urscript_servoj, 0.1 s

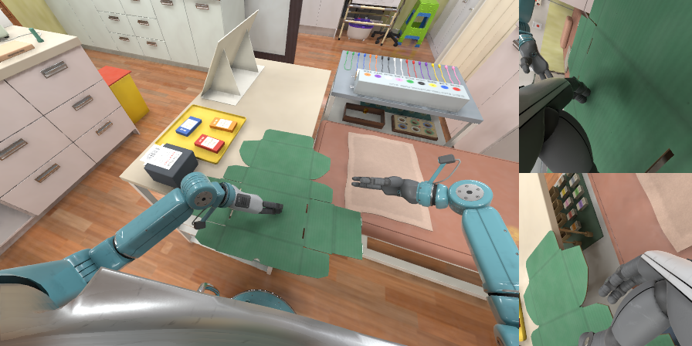R joints 24 34 -9 83 88 -70 68, 516 -215 80, 0 100 -6, 56 -5 -83, 50, tips 15 15 124, 21 79 125, 4 81 125. L joints 13 28 -32 116 43 -60 -61, 413 91 -5, 45 -2 -89, 0 100 -2, 96, tips 8 36 106, 17 -132 105, 4 -130 108. Torso joints 287. Base. Head 12 54. Camera 147 15 553, 57 12 -81, 21 -98 0
servoj([0.4163, 0.5970, -0.1641, 1.4508, 1.5287, -1.2249, 1.1829]) # right
rq_move(121) # right
set_thumb([0.015, 0.015, 0.124]) # right
set_index([0.021, 0.079, 0.125]) # right
set_middle([0.004, 0.081, 0.125]) # right
servoj([0.2293, 0.4861, -0.5640, 2.0244, 0.7421, -1.0530, -1.0591]) # left
rq_move(0) # left
set_thumb([0.008, 0.036, 0.106]) # left
set_index([0.017, -0.132, 0.105]) # left
set_middle([0.004, -0.130, 0.108]) # left
set_torso([0.287])
set_base([0.000, 0.000, 0.0000])
set_head([0.2083, 0.9440])

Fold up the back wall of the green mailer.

servoj([0.4588, 0.5657, -0.1871, 1.3717, 1.5281, -1.2321, 1.1581]) # right
rq_move(118) # right
set_thumb([0.015, 0.014, 0.124]) # right
servoj([0.1572, 0.4905, -0.5564, 2.0754, 0.6648, -1.0441, -1.0003]) # left
set_thumb([0.019, 0.036, 0.107]) # left
set_index([0.022, -0.128, 0.108]) # left
set_base([0.000, 0.000, 0.0002])
